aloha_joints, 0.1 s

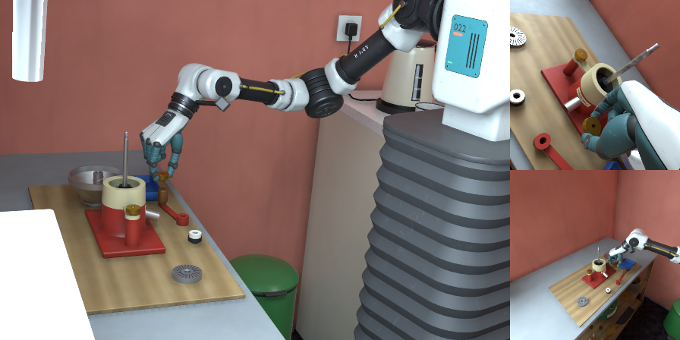R joints 8 42 95 49 -65 -10, 481 -437 125, 0 -1 -100, 97 22 0, 13, tips 16 27 124, 15 65 125, 6 45 62, -10 43 56, -22 42 51. Torso joints 412. Base. Camera 1273 969 714, -56 -76 -33, -82 57 8
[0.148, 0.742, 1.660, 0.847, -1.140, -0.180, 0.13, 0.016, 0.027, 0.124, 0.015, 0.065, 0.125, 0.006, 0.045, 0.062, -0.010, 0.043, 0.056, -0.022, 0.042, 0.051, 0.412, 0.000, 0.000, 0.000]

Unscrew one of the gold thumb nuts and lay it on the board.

[0.045, 0.629, 1.756, 0.675, -1.110, -0.076, 0.00, 0.017, 0.040, 0.121, 0.017, 0.053, 0.122, 0.006, 0.045, 0.062, -0.010, 0.043, 0.056, -0.021, 0.041, 0.051, 0.412, 0.000, 0.000, 0.000]
